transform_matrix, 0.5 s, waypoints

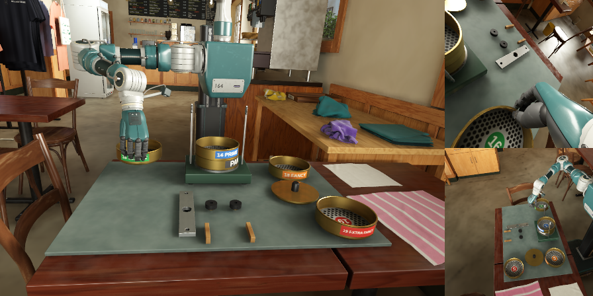R 391 -337 98, -27 -3 -96, 96 10 -27, 0, tips 16 42 124, 22 54 126, 4 53 125, -12 47 121, -28 50 109. Base. Camera 1225 -332 412, -90 27 -33, 27 96 6
matrix: -0.103 0.957 -0.272 0.391 0.995 0.099 -0.028 -0.337 0.000 -0.273 -0.962 0.098; gripper: 0.000; thumb: 0.016 0.042 0.124; index: 0.022 0.054 0.126; middle: 0.004 0.053 0.125; ring: -0.012 0.047 0.121; little: -0.028 0.050 0.109
base: 0.000 0.000 0.000

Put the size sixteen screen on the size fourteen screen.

matrix: -0.103 0.955 -0.277 0.401 0.995 0.099 -0.028 -0.295 0.000 -0.278 -0.961 0.281; thumb: 0.021 0.080 0.101; index: 0.019 0.029 0.114; middle: 0.004 0.042 0.119; ring: -0.012 0.045 0.120
